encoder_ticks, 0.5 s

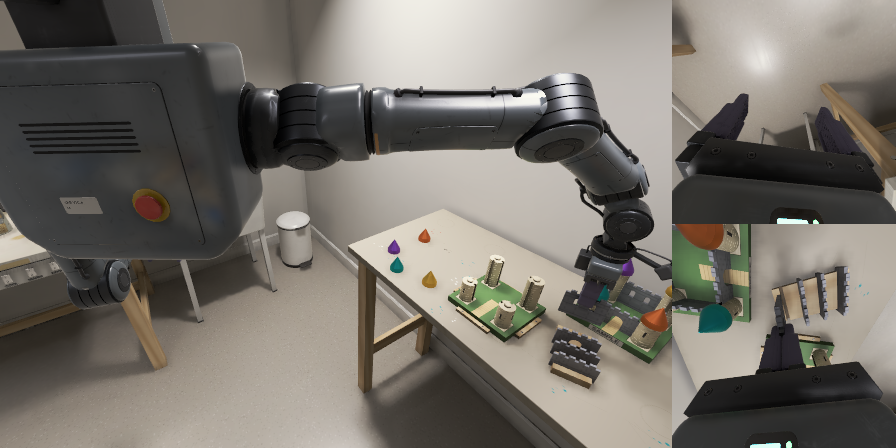R joints 48 98 -98 55 -49 31 4, 120 -837 988, 0 0 -100, -81 59 0, 5. L joints 0 -1 17 99 -5 -99 -12, 419 348 875, 0 0 -100, 0 100 0, 94. Torso joints 557. Base. Camera -437 -318 1515, 86 6 -51, 5 -100 -3
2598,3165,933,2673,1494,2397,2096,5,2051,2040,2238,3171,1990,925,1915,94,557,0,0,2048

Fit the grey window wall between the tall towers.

2700,3211,1094,2805,1273,2240,2211,0,2051,2040,2238,3171,1990,925,1915,94,556,0,0,2048
